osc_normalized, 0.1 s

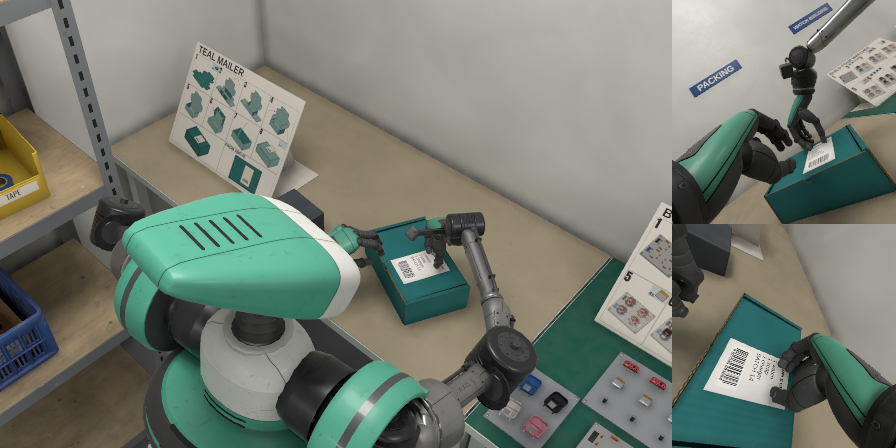R 623 41 91, 0 -1 -100, 66 75 -1, 31, tips 15 24 124, 21 69 125, 4 70 126, -12 69 122, -27 72 109. L 493 121 145, 70 -31 -64, -58 26 -77, 18, tips 15 -31 125, 23 -63 125, 6 -63 125, -10 -40 66, -21 -39 60. Base. Camera -379 -485 1269, 56 45 -70, 63 -77 0

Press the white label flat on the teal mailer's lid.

[-0.014, 0.004, 0.016, 0.000, 0.000, 0.000, 0.33, 0.000, 0.000, 0.000, 0.000, 0.000, 0.000, 0.000, 0.000, 0.000, 0.000, 0.000, 0.000, 0.000, 0.000, 0.000, 0.000, 0.000, 0.000, 0.000, 0.000, 0.000, 0.63, 0.000, 0.000, 0.000, 0.000, 0.000, 0.000, 0.000, 0.000, 0.000, 0.000, 0.000, 0.000, 0.000, 0.000, 0.000, 0.000, 0.000, 0.000]
